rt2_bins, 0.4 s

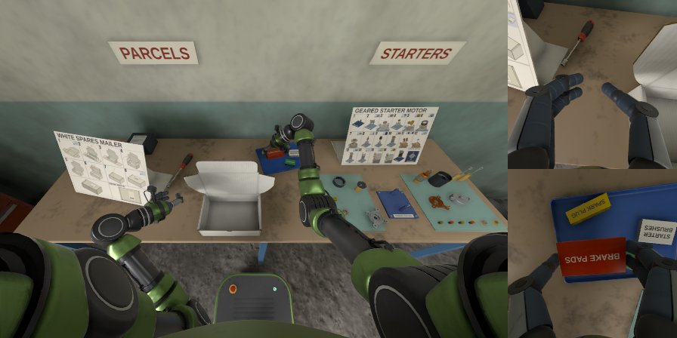R 717 -111 936, 29 7 -96, 24 -97 0, 89, tips 0 -54 145, 12 52 147, -12 52 146. L 432 329 985, 78 4 -63, 3 -100 -2, 27, tips 0 23 145, 12 -21 146, -12 -22 146. Base. Head 0 53. Camera 109 1 1589, 60 0 -80, 0 -100 0

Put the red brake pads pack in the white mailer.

0 56 105 126 128 113 119 104 128 128 128 128 128 128 128 128 128 128 128 128 128 128 128 200 128 128 128 128 128 128 128 128 128 128 128 128 128 128
